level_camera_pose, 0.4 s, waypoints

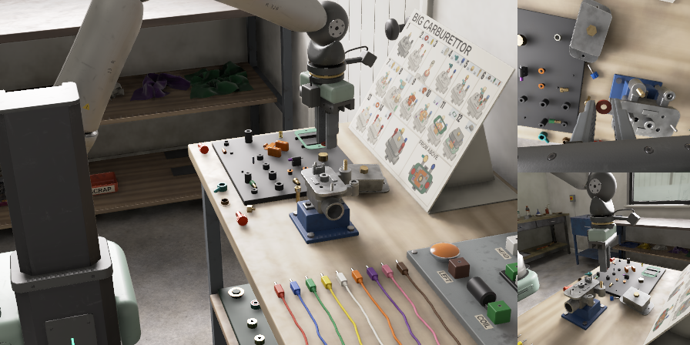R 104 659 1476, 0 100 0, 51 0 -86, 20. Camera 1649, -2 44 90, 100 3 0
R526665619500600500551500414020

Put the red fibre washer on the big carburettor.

R534664609500600500551500414018
